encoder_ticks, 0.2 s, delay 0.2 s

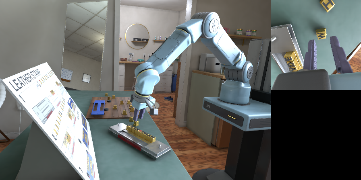R joints -21 55 -9 81 -23 47 69, 667 122 44, 12 -22 -97, -85 -53 1, 25. Torso joints 526. Base. Camera 843 780 312, -24 -95 -21, -97 24 4
1810,2678,1946,2974,1791,2587,2830,25,526,0,0,2048

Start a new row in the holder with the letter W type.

1933,2690,2068,2917,1853,2678,2674,25,526,0,0,2048
